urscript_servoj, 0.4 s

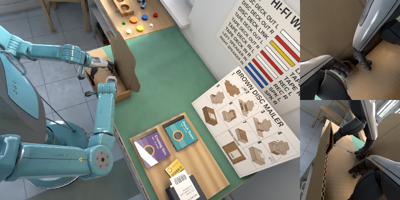R joints 47 22 -74 90 40 -48 10, 441 4 797, 1 0 -100, 55 83 1, 81, tips 11 0 125, 21 98 126, 4 94 125. L joints 12 12 -36 109 -11 -76 40, 435 104 815, 4 0 -100, -100 -2 -4, 89, tips 16 7 124, 21 -99 125, 4 -96 125. Torso joints 349. Base. Camera 289 -439 1660, 32 32 -89, 87 -47 14
servoj([0.8233, 0.3853, -1.2987, 1.5655, 0.6926, -0.8322, 0.1688]) # right
rq_move(39) # right
set_thumb([0.011, 0.000, 0.125]) # right
set_index([0.021, 0.098, 0.126]) # right
set_middle([0.004, 0.094, 0.125]) # right
servoj([0.2026, 0.2130, -0.6338, 1.9030, -0.1957, -1.3325, 0.7049]) # left
rq_move(19) # left
set_thumb([0.016, 0.007, 0.124]) # left
set_index([0.021, -0.099, 0.125]) # left
set_middle([0.004, -0.096, 0.125]) # left
set_torso([0.349])
set_base([0.000, 0.000, 0.0000])

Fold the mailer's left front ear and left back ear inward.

servoj([0.8056, 0.3900, -1.3068, 1.5446, 0.6948, -0.8064, 0.1575]) # right
rq_move(24) # right
set_thumb([0.015, -0.005, 0.125]) # right
set_middle([0.004, 0.098, 0.126]) # right
servoj([0.2268, 0.2004, -0.6679, 1.8850, -0.1991, -1.3511, 0.7326]) # left
rq_move(0) # left
set_thumb([0.016, 0.014, 0.123]) # left
set_index([0.022, -0.106, 0.124]) # left
set_middle([0.004, -0.103, 0.125]) # left
set_base([0.000, 0.000, 0.0002])
